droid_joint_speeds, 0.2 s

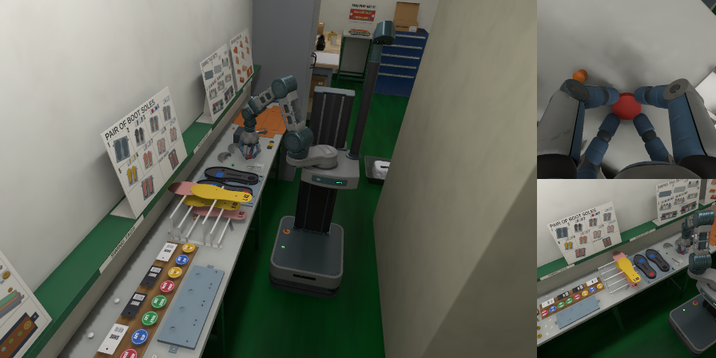R joints 57 60 18 123 0 39 -107, 3 -428 867, 0 0 -100, 99 -17 0, 34, tips 0 -26 157, 27 0 157, 0 27 157, -26 0 157. Torso joints 578. Base. Camera 1645 -35 1855, -82 -13 -56, -20 98 5

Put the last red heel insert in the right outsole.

[-0.01, 0.00, -0.07, 0.00, 0.00, 0.07, 0.00, 0.88, 0.000, 0.000, 0.000, 0.000, 0.000, 0.000, 0.000, 0.000, 0.000, 0.000, 0.000, 0.000, 0.000, 0.000, 0.000, 0.00]
